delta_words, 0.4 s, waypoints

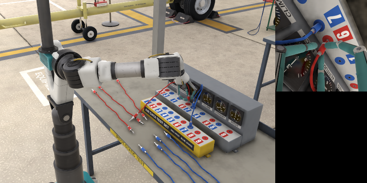R 310 903 1531, 37 90 24, -85 22 49, 20, tips 0 -17 200, 14 8 200, -15 8 200. Base. Camera 1020, 0 49 87, 100 -1 0

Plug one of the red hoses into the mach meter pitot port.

R right 1 away 2 tipaway 0 close 9t500506500i495497500m504498500 B500500500
